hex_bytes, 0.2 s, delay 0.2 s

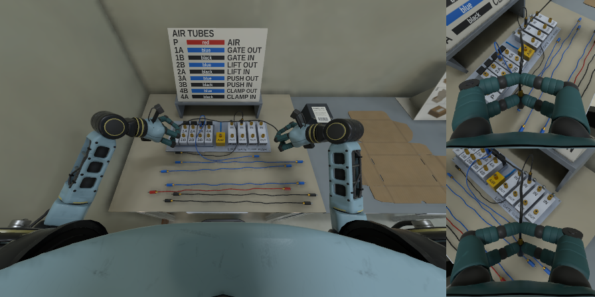R 220 493 335, -44 78 45, 72 0 69, 0, tips 19 -6 108, 19 6 108, -19 9 110, -19 -9 110. L -174 470 342, 57 71 41, 59 0 -81, 0, tips 19 4 110, 19 -7 111, -19 -9 109, -19 9 109. Base. Head 0 60. Camera 680, 0 87 50, 100 0 0

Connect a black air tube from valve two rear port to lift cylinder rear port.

9277A194F79E9A784EFFF80080080080080080080080080080080080086376788A8D1972788FFF800800800800800800800800800800800800800800800800800
